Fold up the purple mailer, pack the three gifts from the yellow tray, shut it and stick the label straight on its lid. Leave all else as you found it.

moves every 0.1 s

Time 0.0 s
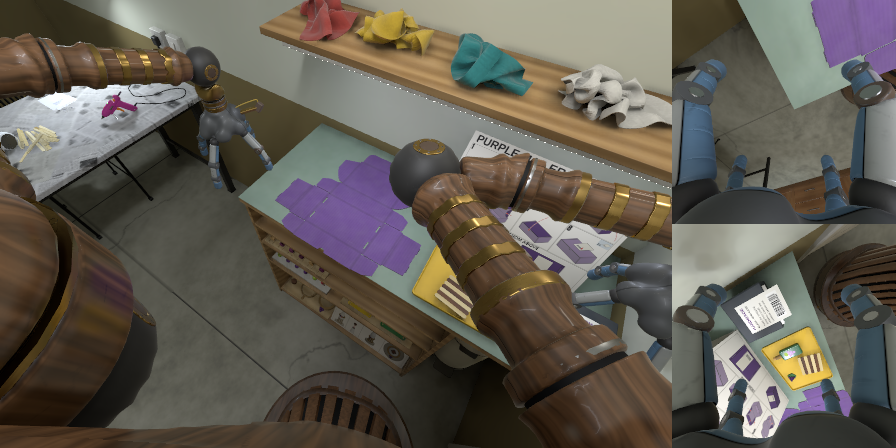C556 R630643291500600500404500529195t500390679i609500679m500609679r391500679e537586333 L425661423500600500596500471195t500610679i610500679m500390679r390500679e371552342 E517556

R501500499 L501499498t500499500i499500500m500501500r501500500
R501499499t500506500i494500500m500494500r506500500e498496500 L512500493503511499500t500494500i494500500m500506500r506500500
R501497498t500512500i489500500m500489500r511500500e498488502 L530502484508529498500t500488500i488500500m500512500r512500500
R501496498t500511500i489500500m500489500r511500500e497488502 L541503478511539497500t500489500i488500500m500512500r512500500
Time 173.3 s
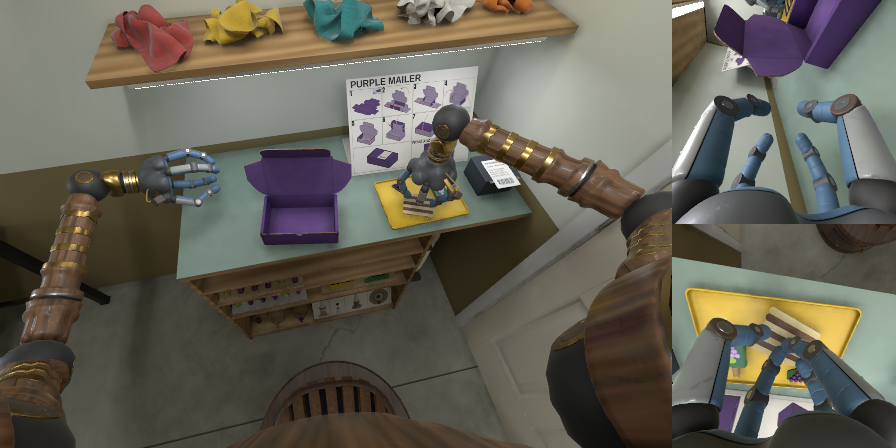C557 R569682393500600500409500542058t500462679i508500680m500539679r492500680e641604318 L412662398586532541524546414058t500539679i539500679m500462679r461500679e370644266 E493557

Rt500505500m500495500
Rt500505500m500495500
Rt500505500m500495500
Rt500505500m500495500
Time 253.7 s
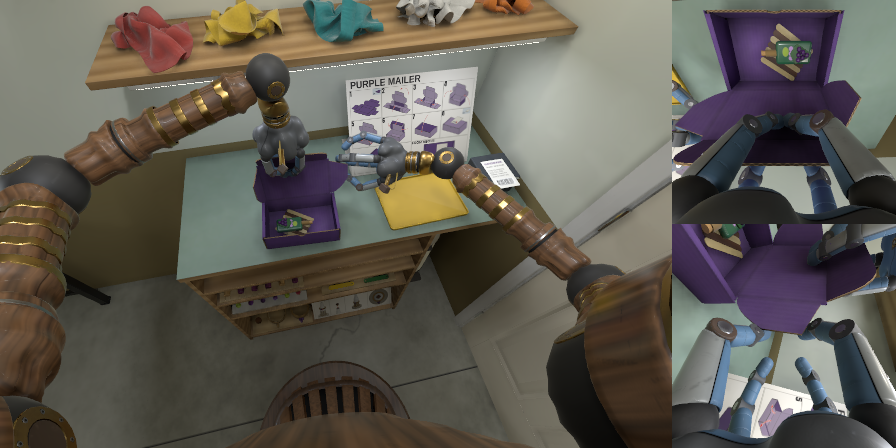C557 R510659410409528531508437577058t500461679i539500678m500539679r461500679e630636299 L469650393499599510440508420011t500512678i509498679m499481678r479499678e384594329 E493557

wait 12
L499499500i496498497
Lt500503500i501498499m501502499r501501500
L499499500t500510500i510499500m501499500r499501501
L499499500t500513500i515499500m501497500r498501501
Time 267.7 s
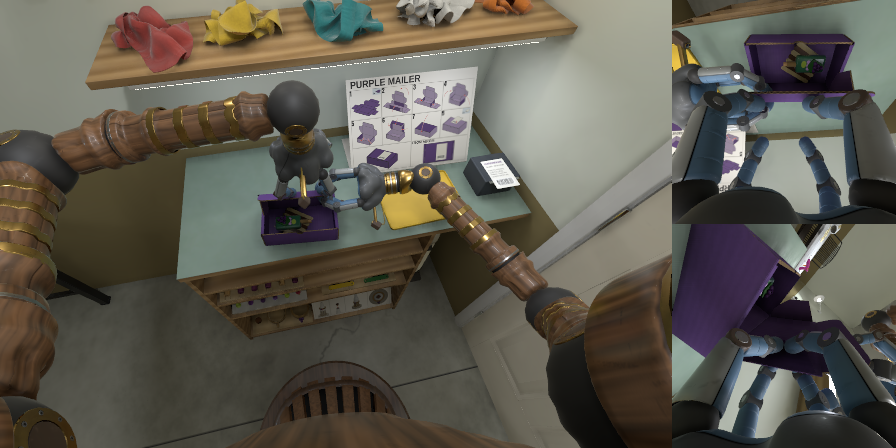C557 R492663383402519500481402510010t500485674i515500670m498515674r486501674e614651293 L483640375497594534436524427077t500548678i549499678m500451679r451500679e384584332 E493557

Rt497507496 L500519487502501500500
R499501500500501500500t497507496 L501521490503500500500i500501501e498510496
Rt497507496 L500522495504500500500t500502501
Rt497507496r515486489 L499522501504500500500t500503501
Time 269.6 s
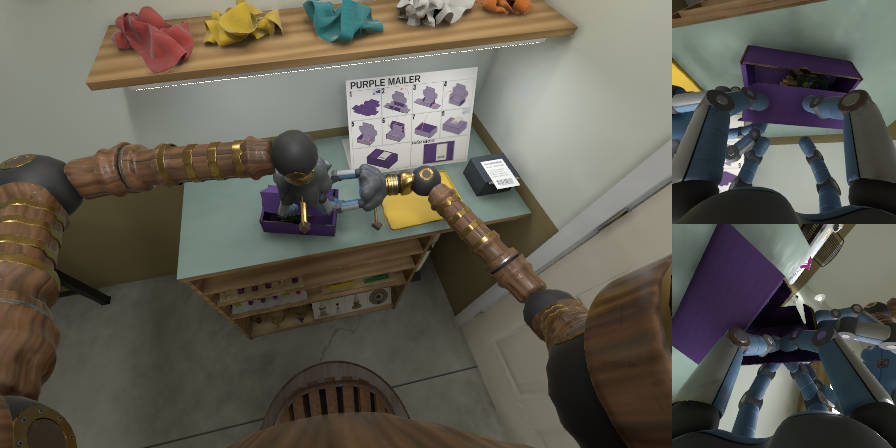C557 R493665384402519501482402509007t500483675i512492670m498510671r486501674e614652292 L483655376498591542434530431078t500549679i547504678m499452679r451500679e382593328 E493557

Li508486503
Li508486503
Li509485503
Li509485503
Li509485503
Li509484502m506497500
hold
Li510484502m506498500
hold
Li510483503
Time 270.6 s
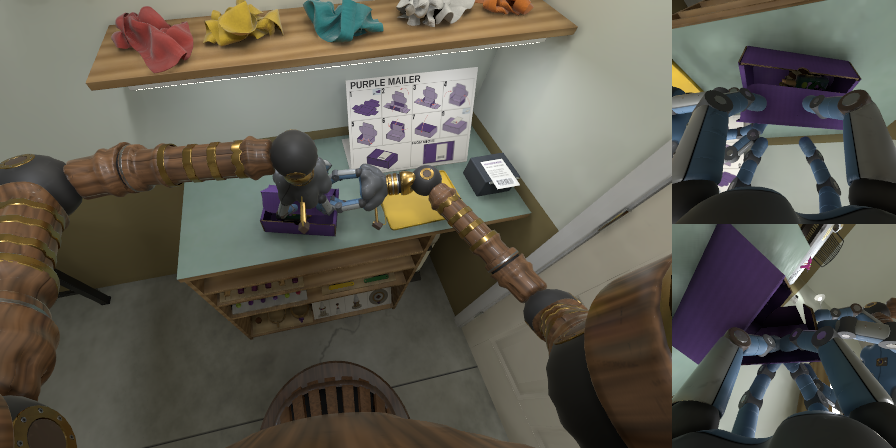C557 R493664384402519501482402509007t500483675i512492670m498510671r486501674e614652292 L483655376498591542434530431080t500549679i549502678m500449679r451500679e382593328 E493557

L501504502502494501500m506499501
L500504500502487501500e515506507
L500505499502482501500m504501500e519508509
L500505499502480501500i510483503
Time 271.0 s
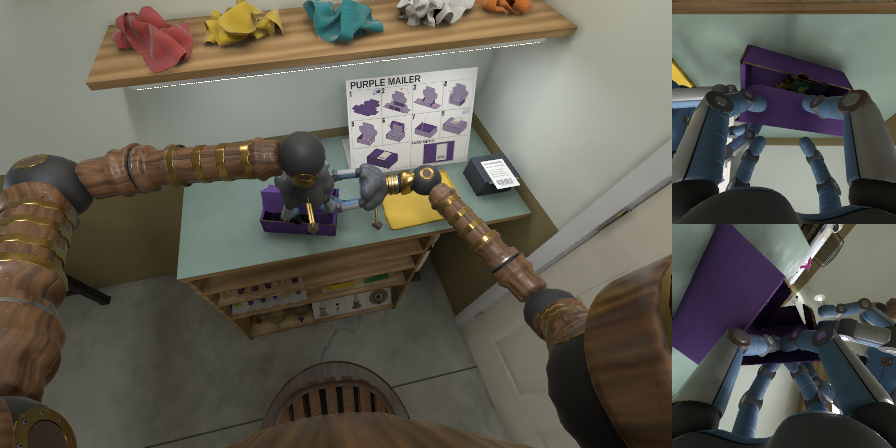C557 R493664385402519501481402509007t500483675i511492670m498510671r486501674e614652293 L482655374491591540447530421081t500549679i547501678m505449680r451500679e385594329 E493557

L499505500502480502500m499502499e521506510
L499505502503481502500i512483503m496502500e520494513
L499506504503485502500i513482503m495502500e516490512
L499506507e510495507
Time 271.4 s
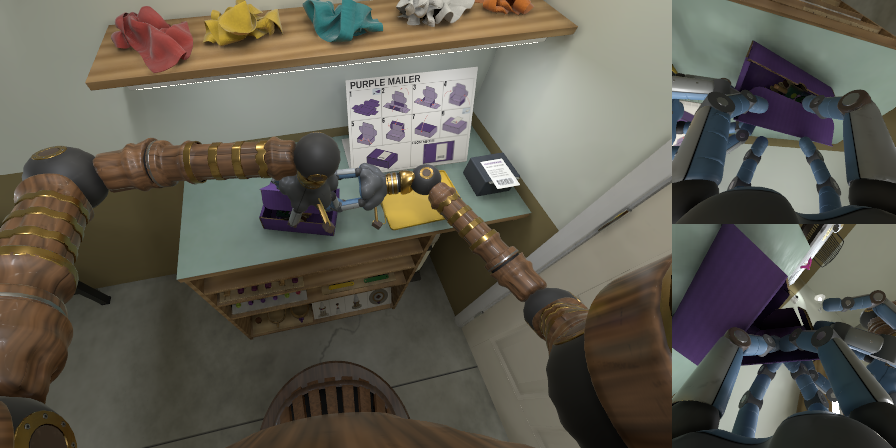C557 R493664385402519501481402509007t500483675i511492670m498510671r486502674e614652293 L482656373482591538463530412078t500549679i544501678m501451679r451500679e391593333 E493557

L499505508i516482503
Li518481503
Rt500511493m502489493
Li520481504
Li521481504
Li522480504
Li523480504
Li524480504
Li525480504
Ri494509495 Li526479504
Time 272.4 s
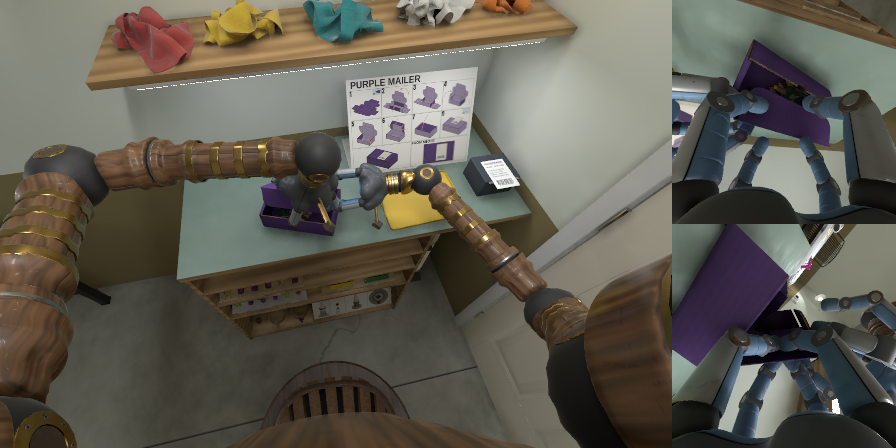C557 R493664385402519501481402509008t500483675i511491670m498510671r486502674e614652293 L481657373482591538463529412078t500549679i545501678m500451679r451500679e391593333 E493557

Li526479504
Li527479504
Li528479504
L500503505
Li529478503
Li529478503
Li529478503
L501500501i529478503e504495504
L501494495501498500500i530478503e502481507
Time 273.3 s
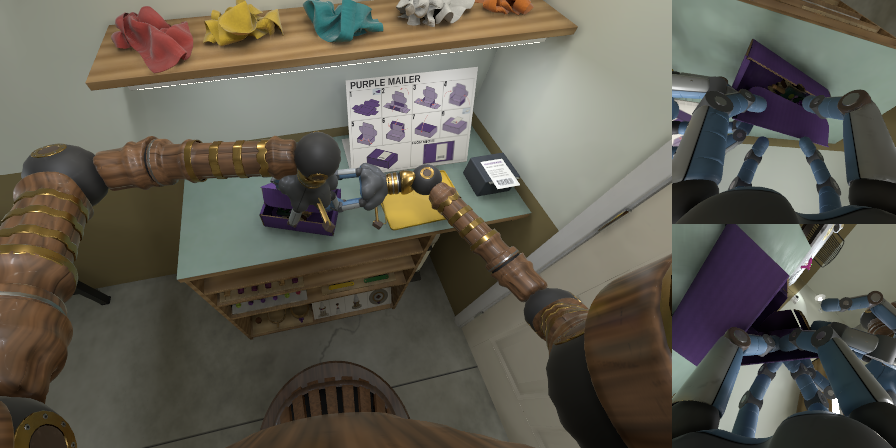C557 R493664385402519501481402509008t500483675i511491670m498510671r486502674e614652293 L481656373481591538463529412078t500549679i549500679m500451679r451500679e391592334 E493557

L502488493500503499500e497476505
L502483495499510499500i519482500e491481500
L501480499498515499500i505486498e487483497
L502479504497517498500i498492499e487482496
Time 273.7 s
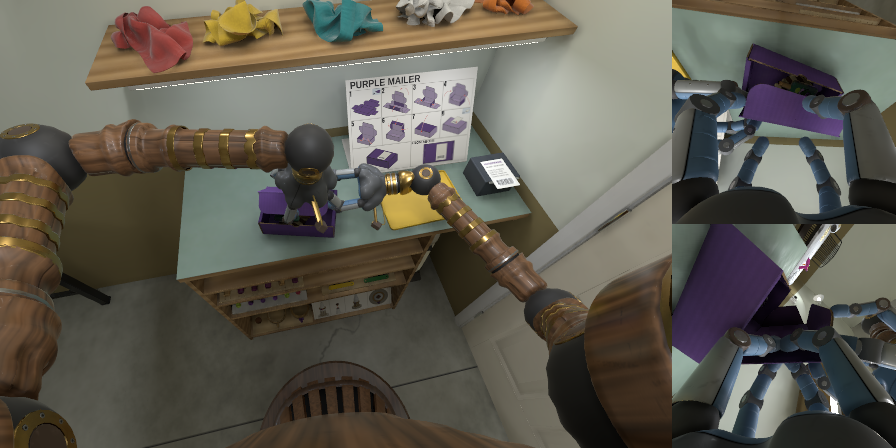C557 R492663383402518500482402510008t500483675i512493670m498511671r487502674e614652293 L482650371488592538451527417078t500549679i572480681m500451679r451500679e387582334 E493557

Rt500509495i495506497m501491494r514498491 L501480507496516499500i484508499
Rt500510493i493506495m502488492r516498489 L501480510496513499500i480515499
L500485508497508499500i484514498
Rt500510494 L499492504i491512498
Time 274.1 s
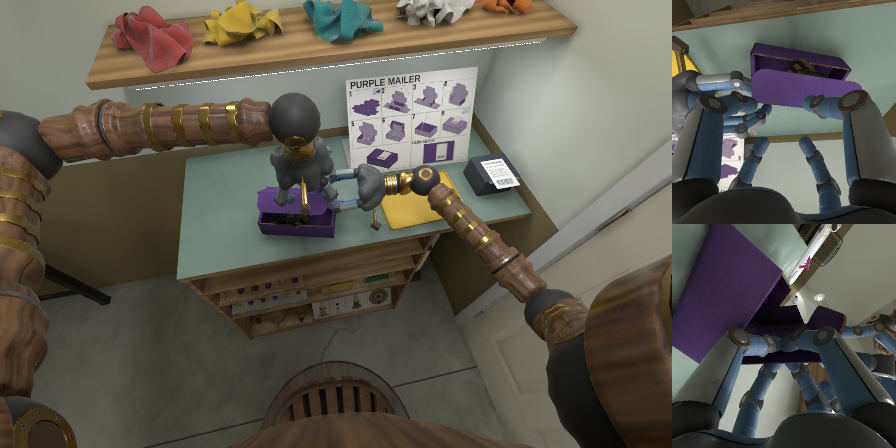C557 R492663383402519501482402511008t500484674i512493670m499511671r487502673e614652292 L483642374496594534436524427078t500549679i553492680m500451679r451500679e383576333 E493557

Ri493506496m501488493 L500498500
Li498504500
hold
L497505497501504500500
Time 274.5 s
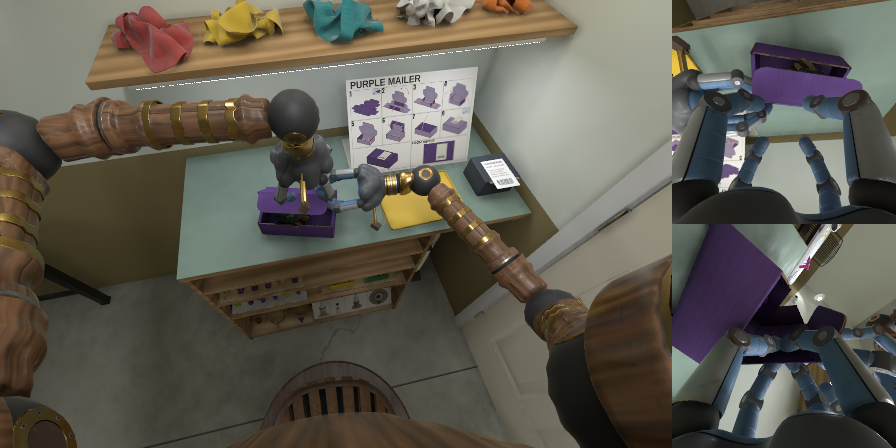C557 R492663383402519501482402511008t500484675i512493670m499511671r487502673e614652292 L483642375497594534436524427078t500549679i549499679m500451679r451500679e383576333 E493557

L493514494503511500500
L491519492503513500500
L493518494502508499500
R499499497500499499500 L498512495
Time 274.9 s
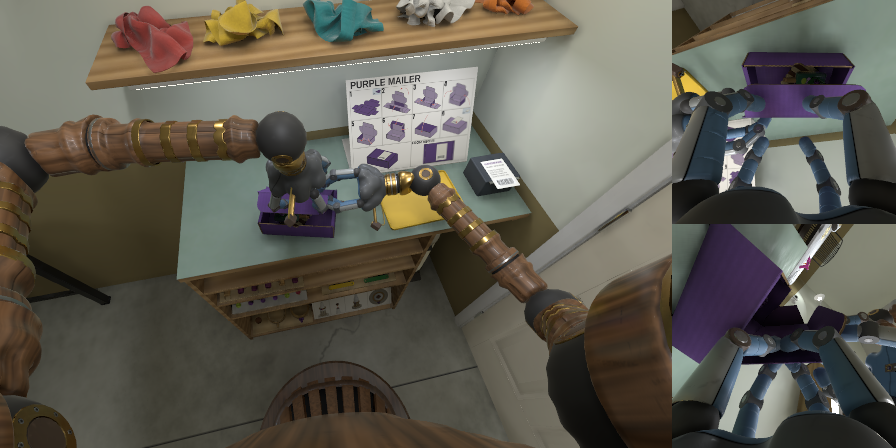C557 R492663383402519501481402511008t500484675i512493670m499511671r487502673e614652292 L481649373502593537426526438078t500549679i549500679m500451679r451500679e377580328 E493557

R500499495500497499500 L502505493501498500500e502503501
R501499494500495500500t500508496i496505498m501491495r513498492 L503501491500496500500e507500504
R501500493500494500500t500504497i500505500m501496498r508497495 L503499491500495500500
R501500493500494499500 L503499491500495500500
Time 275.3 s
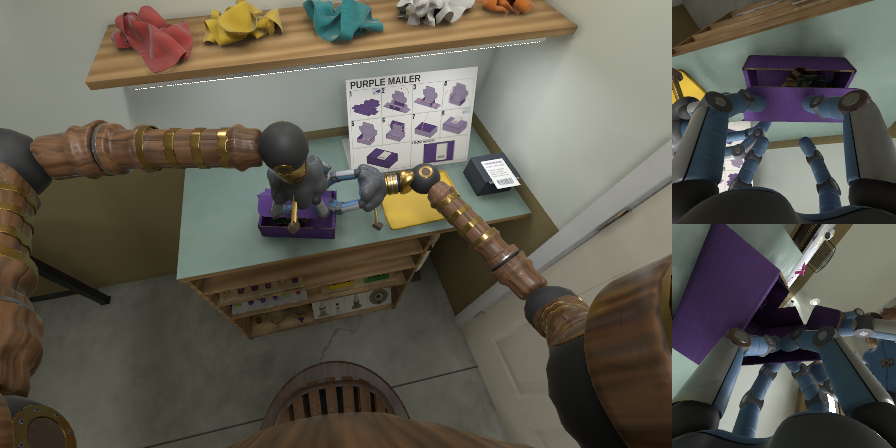C557 R492663381402518495481402510008t500484675i513493670m499512671r487503674e614651294 L482650370501593537429527435078t500549679i548500679m500451679r451500679e378580329 E493557

R501499493501495499500 L503499491500495500500
R500499493501495499500 L503500491500495500500
R500499493500495500500 L503500491500495500500
R501499494500496500500t500503499i499502500m501498499r504499498 L502499493500496501500i501500500
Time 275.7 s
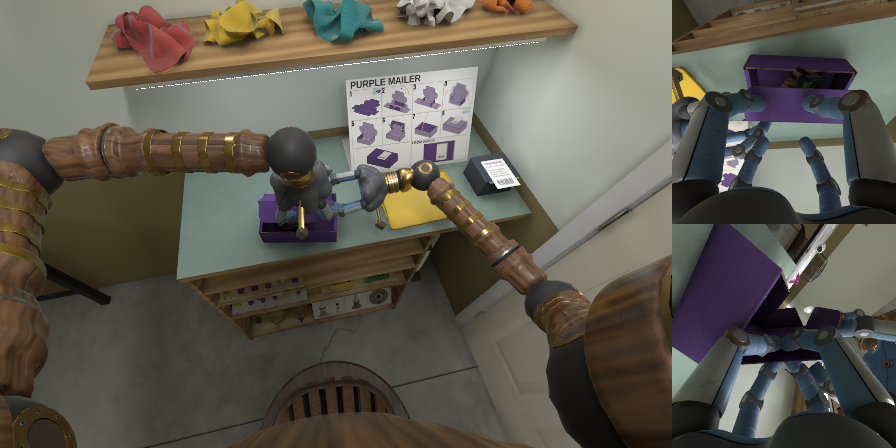C557 R493663378403519488480402508009t500483675i514493671m499512671r487502674e614650296 L483650366498593537434527430078t500549679i548500679m500451679r451500679e381582331 E493557

R502500496501500500500t500500501i499500500m499500500r501500500
R502500497502502500500t500499500i501500500m500501500r499500500
R502500497502503500500t500498499i502500500m500501500r499500499
R503500497502503500500t500498499i503500500m500502500r498500499
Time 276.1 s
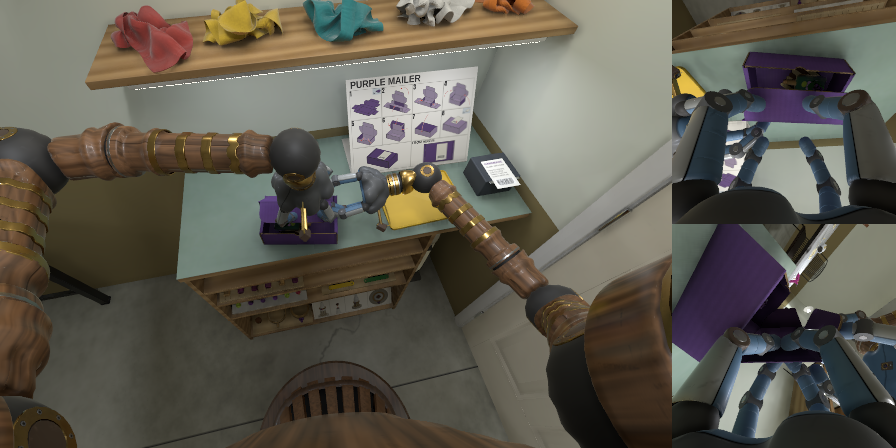C557 R494663377402519490481402506013t500481676i515493671m498513672r485502674e615651293 L484650366497593537435526429078t500549679i548500679m500451679r451500679e382582331 E493557

R503500497502503500500t500498499i504500500m500503500r498500499 Li501501500
R504501497502503500500t500489501i514503504m501514503r486499502
R504501497502503500500t500480503i521505506m502525505r476498504 Li501501500
R505501497502503500500t500478503i519505506m502526505r476498504e502501492
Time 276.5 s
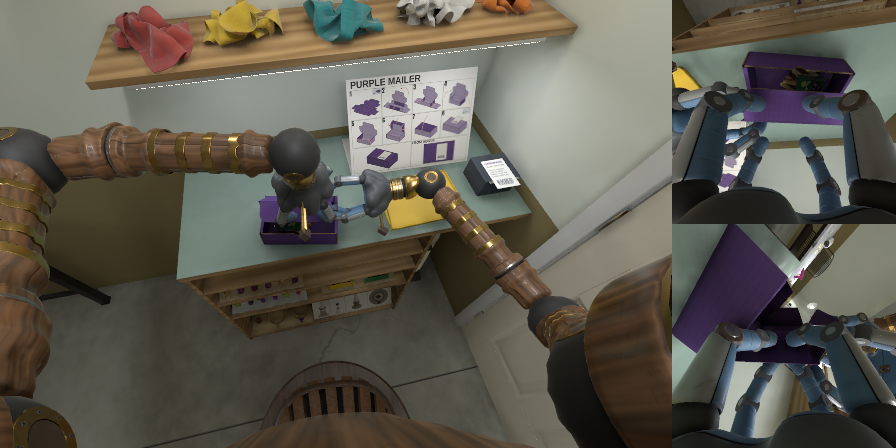C557 R496664377402519495481402504037t500470676i527495674m499526675r473502676e615653288 L483650366497593537435526429078t500549679i548500678m500451679r451500679e382582331 E493557

R506501497501503500500t500487503i515504505m501514504r487499503e502501492
R508502498501503501500t500489503i511504504r496499502e501503491
R510502499502503501500t500493503i504503502m500501502 Li502501501
R514500500502503501500t500501500i495501499m500496499r504500499
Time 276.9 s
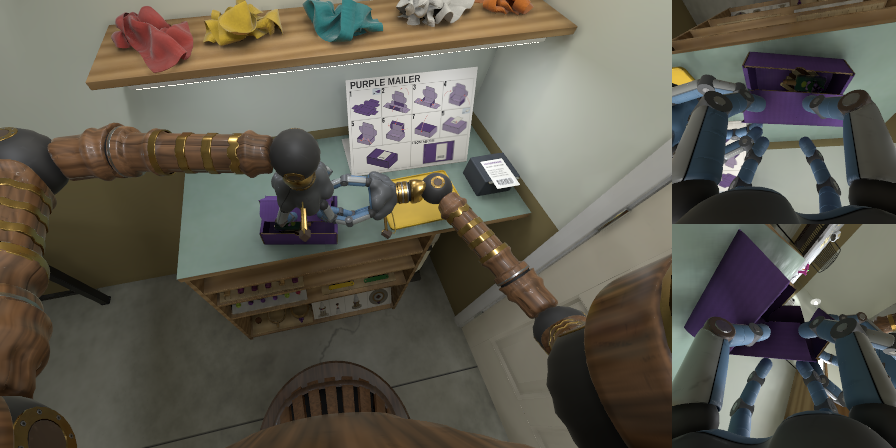C557 R500664377402518501482402503062t500459678i543500680m500541679r459500679e617654283 L483650366497593537435526429078t500549679i548500679m500452679r451500679e382582331 E493557

R519498502502503501500t500509497i485500494m500488495r512500495
R526497503502504501500t500513496i481500493m500484494r516500494
R532498502503505500500t500498501i503500501m500503501r496500501e508499484 Li501500500
R527502510496506495500m500509504r491500504e517488501
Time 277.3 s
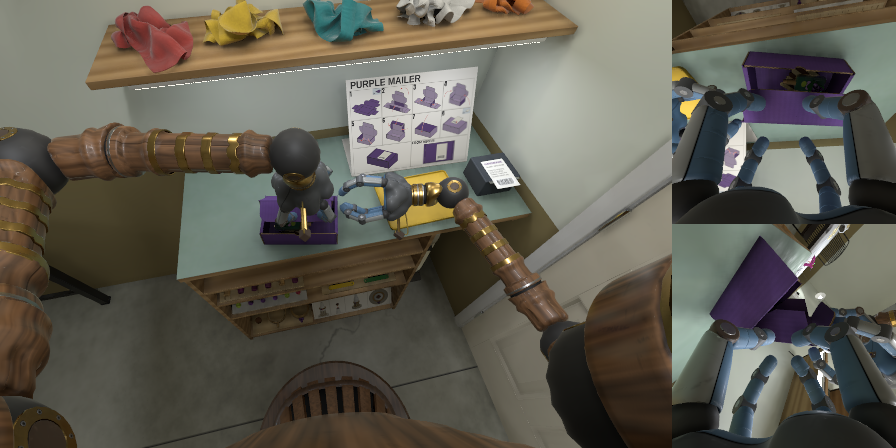C557 R511664378402517508483402500042t500468676i528500675m500530675r471500675e619655276 L483650366497593537435526429078t500549679i549501679m500452679r451500679e382582331 E493557

R513507527484506486500e527469537
R500510539476507480500e526456564
R494510543474508479500e510459569
R487512538476508479500r499500500e496464568
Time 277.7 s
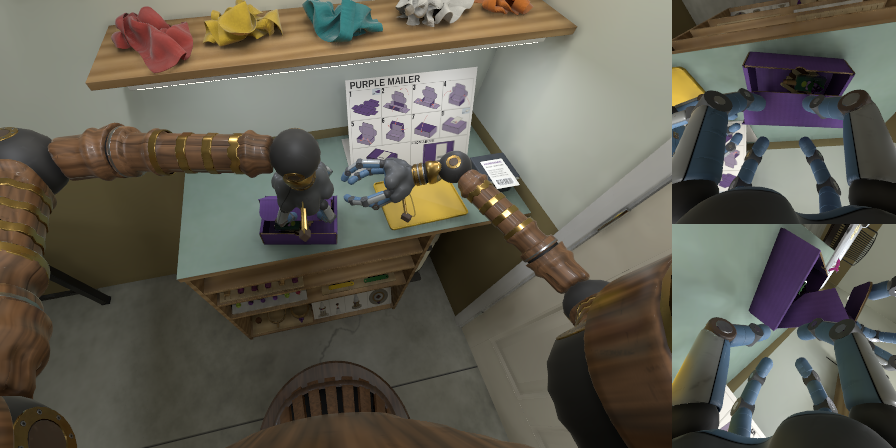C557 R514669393410544507461414533059t500460679i539500678m500539679r461500679e628640297 L483650366496593537435526429078t500549679i549501679m500452679r451500679e382582331 E493557

R474516528479507481500e486466566 Li501499501
R463519522481507483500e476468563 Li500499501
R459520518483507485500e466472559
R460519516485506486500e461475552
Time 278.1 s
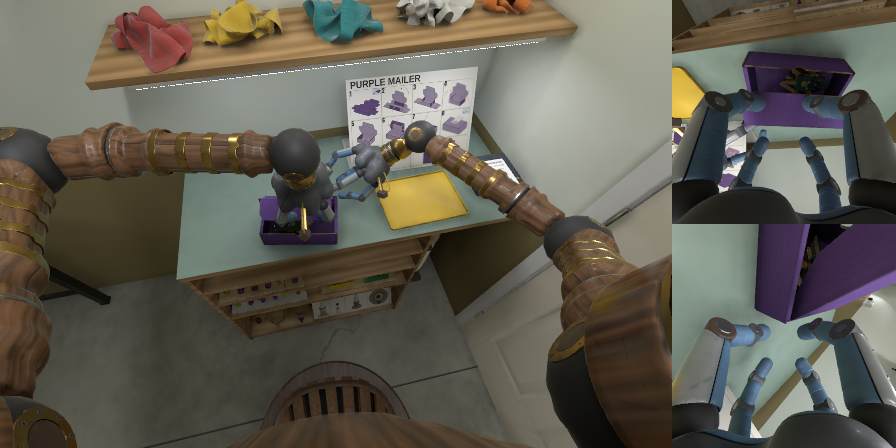C557 R501678404425566497446441560060t500460679i539500678m500540679r460500679e619626324 L483650365497593537435526429078t500549679i549500679m500452679r451500679e382582331 E493557

R475512509491504491500e472485532
Re489495511
R500499498
Li500500499
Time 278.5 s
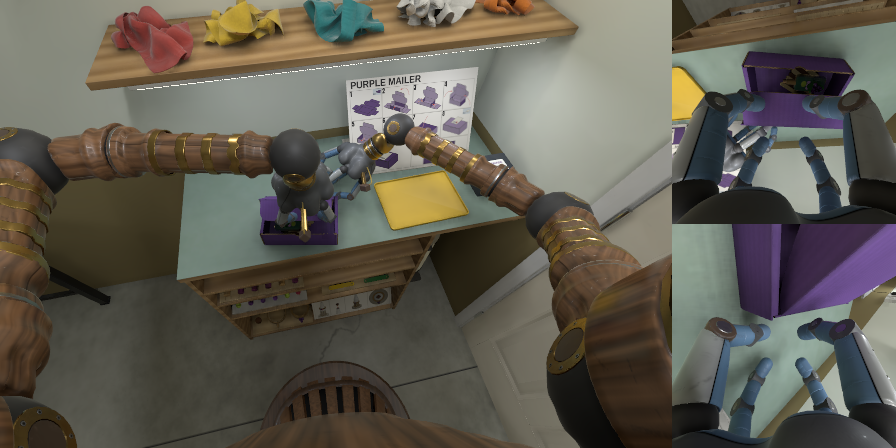C557 R495682406430571494444450566060t500460679i539500678m500540679r460500679e613622331 L484650365497593537435526429078t500549679i549499679m500452679r451500679e383582331 E493557

hold
hold
R499501499 L499501499i501501500
R500501499
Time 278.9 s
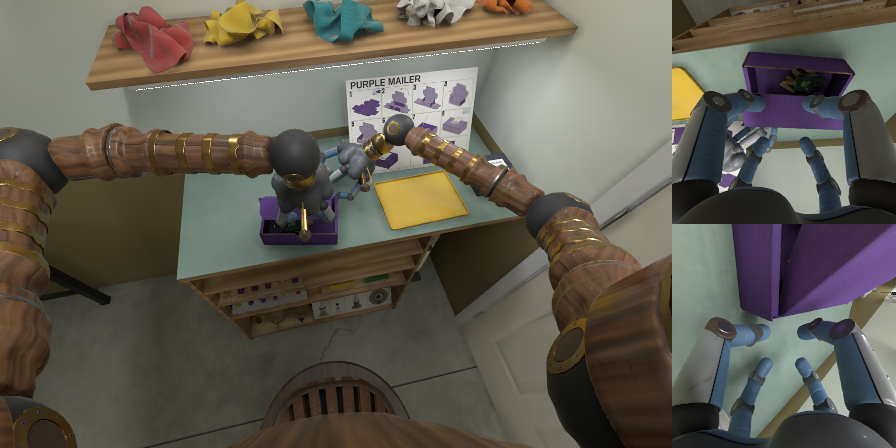C557 R495682406430571494444450566060t500460679i539500678m500540679r460500679e612622331 L484651365497593537435526429078t500549679i549499678m500452679r451500679e382583331 E493557

L500500499
hold
Li500501501
R499500499
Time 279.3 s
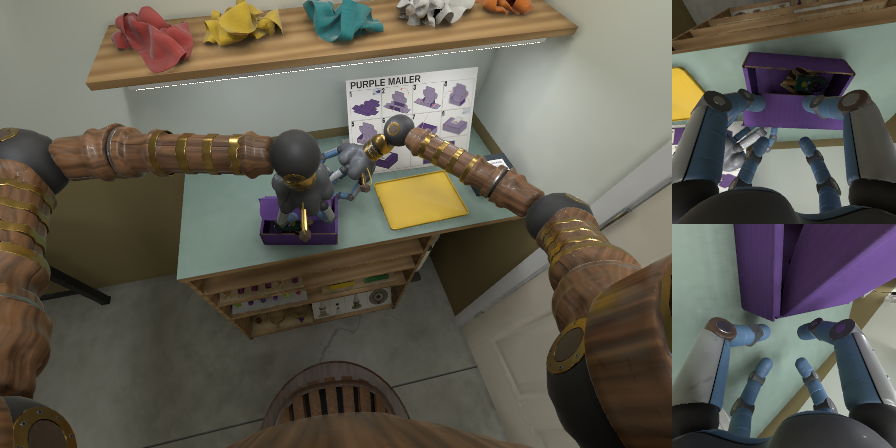C557 R495682406430571494444450566060t500460679i539500678m500540679r460500679e612622331 L484651365497593537435526429078t500549679i549500679m500452679r451500679e382583331 E493557

R499501497 L499500500500501500500
R500504493 L499500500500503500500
R501505490500501500500 L500501500501505500500
R501505488 L500501500501506500500
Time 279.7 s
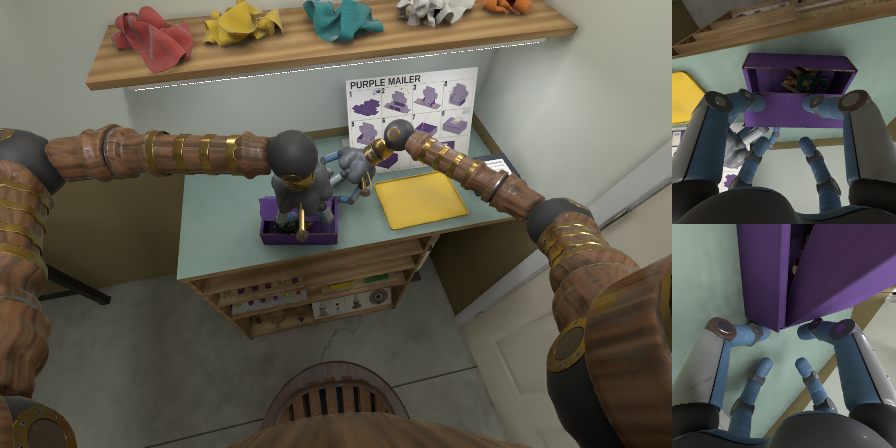C557 R495684404430571495445450567060t500460679i539500678m500540679r460500679e613624329 L484651366499593537431526433078t500549679i549500679m500452679r451500679e382582330 E493557

R501503490 L500501501500504500500
L500503502498502500500
R499501497499500500500 L500506503497501500500
Ri502495501 L499508503497500500500
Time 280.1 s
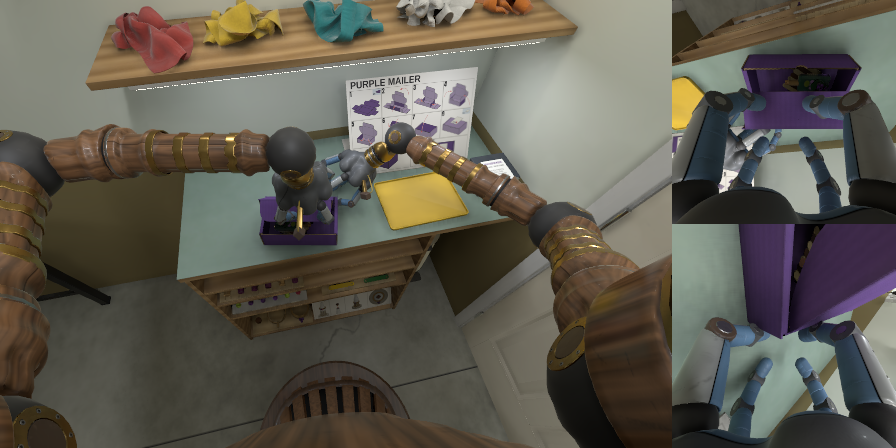C557 R496685402429571495445450568059t500461678i538503678m500540679r460500679e614625328 L484653367500594534429524434078t500549679i549501679m500452679r451500679e381583330 E493557

Ri503495501 L499510503496499500500i499499500
R498500497501500500500i503494501 L500511502496500500500
R499500496 L500509501497500500500e502502501
Ri503494502
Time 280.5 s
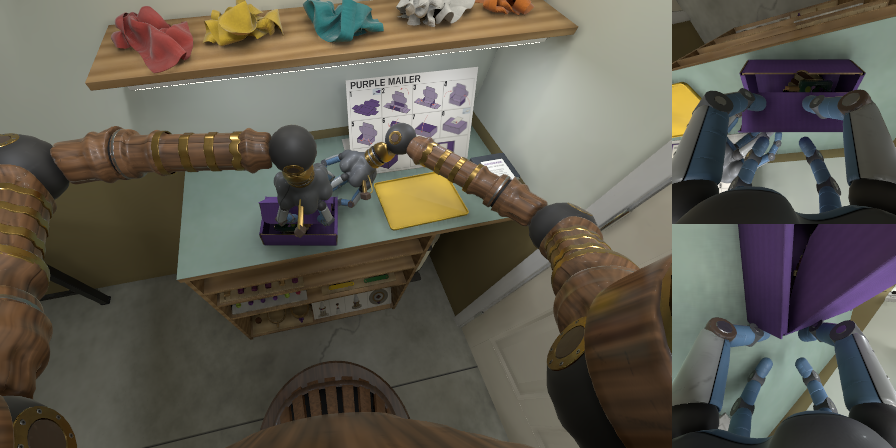C557 R496685402429570495446450568059t500461678i539503678m500540679r460500679e614625327 L484657368500596529429520433078t500549679i549501679m500452679r451500679e381584330 E493557

Rt500499501i503493502 Li500498500
hold
Ri504492501 Li500498499
L499503500499500500500
Ri504492500 L500507500498500500500i499498500
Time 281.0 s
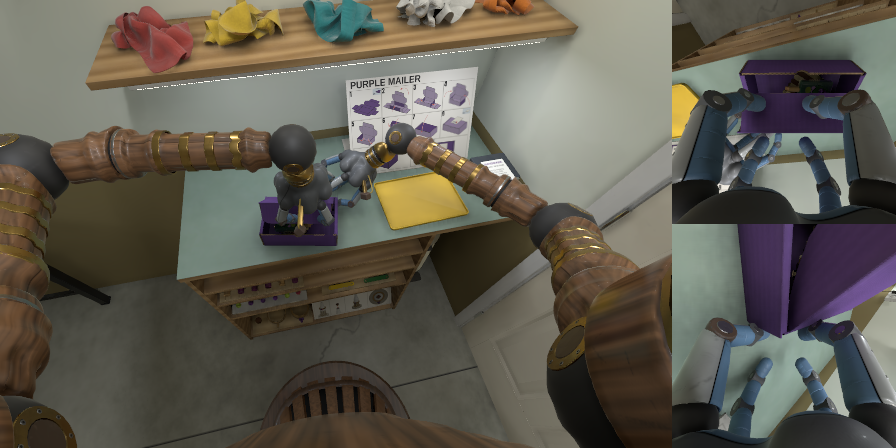C557 R496685402429570495446450568060t500460679i539502679m500540679r460500679e615625327 L484658368501596528429520433078t500549679i549501678m500452679r451500679e381584330 E493557

Ri504491500 L500509500497500500500i499498500
L500510500496500500500
L500510501496500501500i500497501
Rt500501499 L500510501496499501500
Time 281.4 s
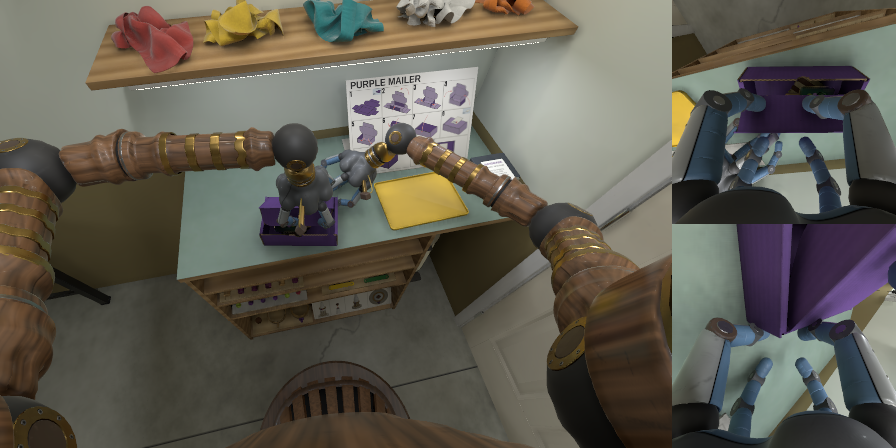C557 R496685402429570495446450568060t500460679i539501678m500540679r460500679e615625327 L484662368500598521428515432078t500549679i549501679m500452679r451500679e383587330 E493557

Ri505491501 L500510501496499500500
L499510500497500500500
L499510498i498497500
Ri505491501 L500511497501500500500
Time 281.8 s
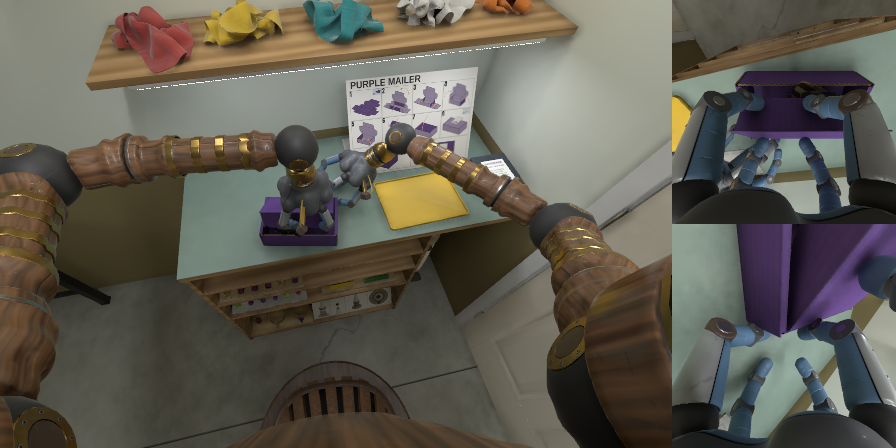C557 R496685402429570495446450568059t500461678i539500679m500540679r460500679e615625327 L484666368500598518429513431080t500550679i551500680m498451679r451499679e383589330 E493557

L499511496503500500500t500498499i496498499
L499511495506500500500m502500500e499504498
L499510495505500500500t500497499m503500500r501502501
L499506497502500500500t500496499i495498499
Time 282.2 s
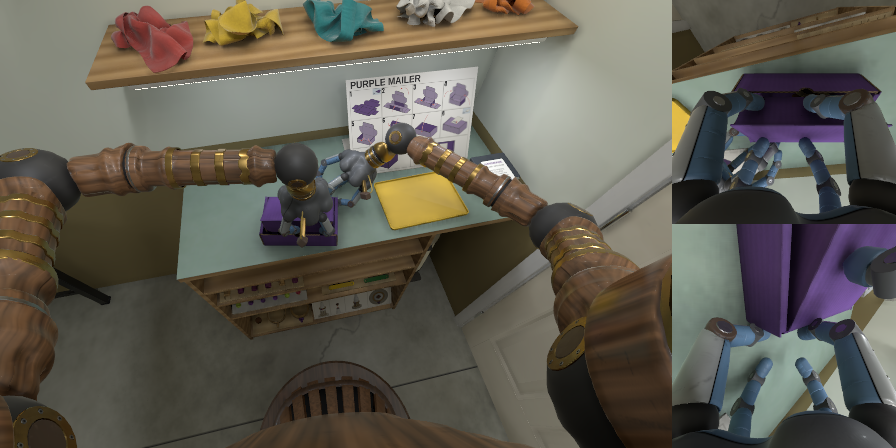C557 R496684402429570495446450568059t500461678i539500679m500540679r460500679e615625327 L484669367500597525429518432080t500550679i551500680m499451679r451499678e382591329 E493557

Lm503501500
Lt500496499i494498499m503501500
Lr500503501
L500503499496500500500t500496499i494498498m504501500
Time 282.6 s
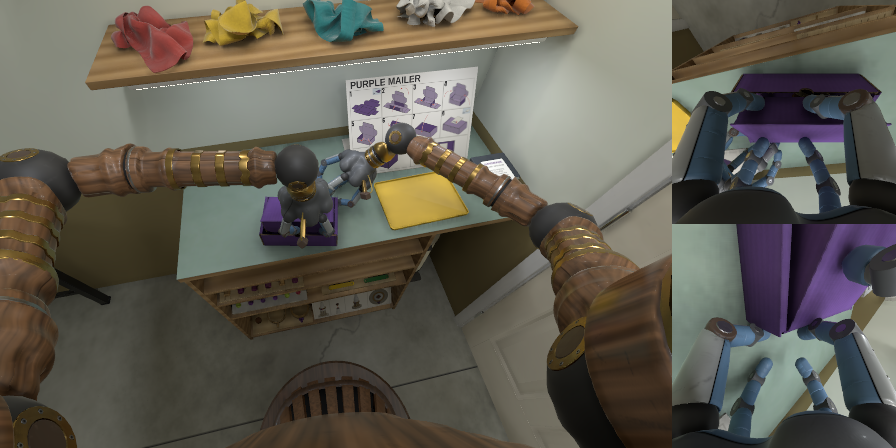C557 R496684402429570495446450568059t500461678i539500679m500540679r460500679e614625327 L484670366500597525429518432080t500550679i550500680m499451679r451499679e382591329 E493557

Ri506491502 L500505499491500500500i494498498
L500506498488500500500t500496499i494498498
L500506496486500500500t500495499r500504500
L500506494485501499500i494497498m505502500
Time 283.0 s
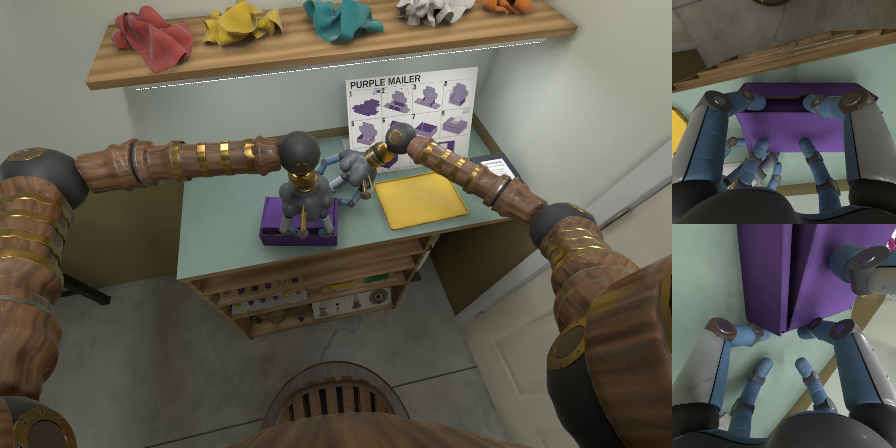C557 R496684402429570495446450568059t500461678i540500679m500540679r460500679e614625327 L484671365499600509429506430081t500550679i550501679m497449679r449497679e385591330 E493557

Ri505491501 L499506494485501499500
L499506495485500500500m506503500r503506500e510503505
Ri503493500 L500505496486500500500t500499499m500501500r503503500
Ri501496500 L500504497489500500500t500503500i499499500m497499500
